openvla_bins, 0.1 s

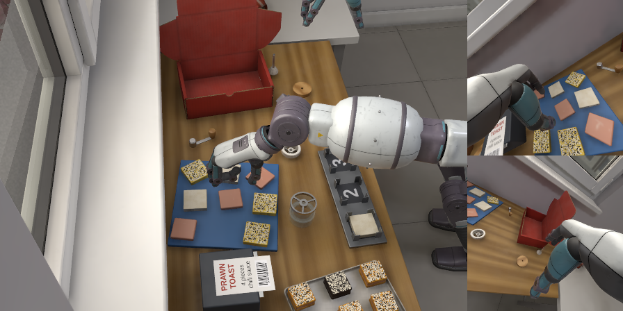R 272 -368 1509, 1 64 77, -99 -10 10, 119, tips 21 -14 152, 30 130 154, 6 130 155. L 0 58 1320, -1 63 78, 100 -5 6, 44, tips 21 -14 153, 22 -102 154, 9 -54 93. Base. Camera 1182, -1 -64 -77

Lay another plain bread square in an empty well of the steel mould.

128 128 128 128 128 128 255 128 128 128 128 128 128 128 128 128 114 133 138 128 131 129 95 128 128 128 128 128 128 128 128 128 128 128 128
